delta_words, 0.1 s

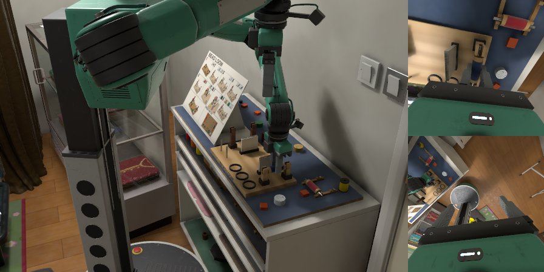R 132 353 875, 0 100 0, -14 0 -99, 110. L 230 825 1238, 1 100 1, 36 0 -93, 21. Base. Camera 911, -1 49 87, 100 2 0

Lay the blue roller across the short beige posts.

R right 0 tipaway 0 L right 1 down 5 away 1 close 9 B500500500
